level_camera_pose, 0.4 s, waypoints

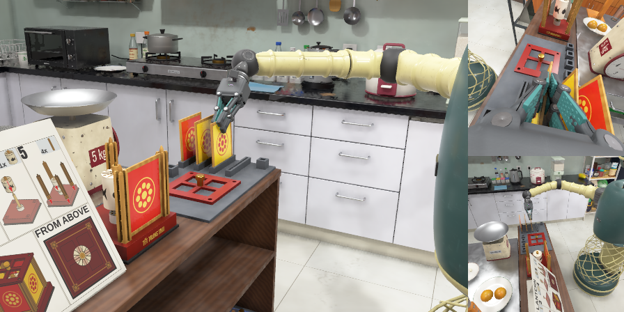R -35 331 1288, -32 63 -71, -90 5 44, 3. Base. Camera 468, 0 31 95, 100 -1 0
R491583572468563429410505544003 B500500500

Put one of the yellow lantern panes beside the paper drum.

R487567562460563434417504555000
